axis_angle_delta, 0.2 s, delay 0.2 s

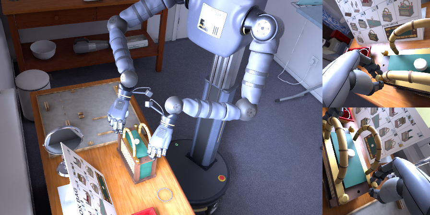R 554 -75 148, 0 0 -100, 93 38 0, 12, tips 15 33 125, 24 60 126, 6 61 126, -10 40 66, -21 39 60. L 549 124 147, 0 0 -100, -96 -28 0, 11, tips 15 -33 125, 24 -59 126, 6 -59 126, -10 -40 66, -21 -39 60. Base. Camera 1247 684 1202, -58 -46 -67, -68 73 9

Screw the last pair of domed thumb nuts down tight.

right position: 0.0 0.0 0.0; rotation: 0.00 0.01 -1.00 8.6; gripper: 0.0; thumb: 0.1 1.2 -0.4; index: -0.1 -0.7 -0.3; middle: 0.0 -0.5 -0.3; ring: 0.0 0.0 -0.3; little: 0.1 0.0 -0.3
left position: 0.0 0.0 0.0; rotation: -0.01 0.03 -1.00 16.2; gripper: 0.0; thumb: 0.1 -1.5 -0.4; index: -0.1 0.5 -0.2; middle: 0.0 0.4 -0.2; ring: 0.0 0.0 -0.3; little: 0.1 0.0 -0.3
base: 0.0 0.0 0.0
